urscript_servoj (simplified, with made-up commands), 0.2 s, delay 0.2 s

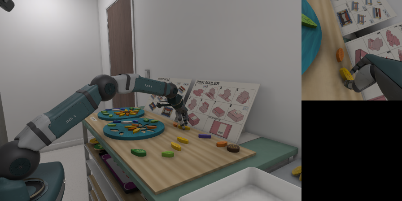R joints -28 52 52 38 -22, 731 352 32, 15 -17 -97, 71 70 -2, 9, tips 15 31 124, 15 65 125, 6 44 69. Torso joints 482. Base. Camera 313 -607 362, 23 96 -17, 97 -24 -3
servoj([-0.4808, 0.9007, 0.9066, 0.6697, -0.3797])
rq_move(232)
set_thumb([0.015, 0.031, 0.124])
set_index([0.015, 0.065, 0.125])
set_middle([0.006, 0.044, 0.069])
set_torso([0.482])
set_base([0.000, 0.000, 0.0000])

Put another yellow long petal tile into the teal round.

servoj([-0.4563, 0.9156, 0.8805, 0.7122, 0.0891])
rq_move(255)
set_thumb([0.015, 0.035, 0.123])
set_index([0.016, 0.061, 0.124])
set_middle([0.006, 0.044, 0.068])
set_base([0.000, 0.000, -0.0004])
